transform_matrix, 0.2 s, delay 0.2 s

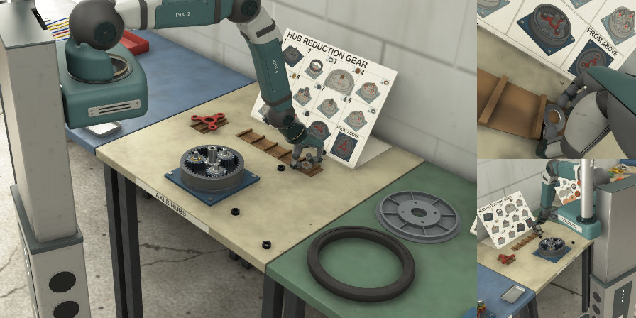R 650 55 -1, 0 3 -100, 100 3 0, 20, tips 17 21 106, 17 68 107, 6 43 72. Base. Camera -263 -1368 1084, 37 76 -54, 91 -42 3
matrix: -0.028 1.000 -0.003 0.650 0.999 0.028 0.027 0.055 0.027 -0.003 -1.000 -0.001; gripper: 0.020; thumb: 0.017 0.021 0.106; index: 0.017 0.068 0.107; middle: 0.006 0.043 0.072
base: 0.000 0.000 0.000

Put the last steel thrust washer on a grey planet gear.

matrix: -0.029 1.000 -0.004 0.650 0.999 0.029 0.029 0.055 0.029 -0.003 -1.000 0.002; gripper: 0.004; thumb: 0.017 0.025 0.106; index: 0.018 0.065 0.107; middle: 0.006 0.043 0.069
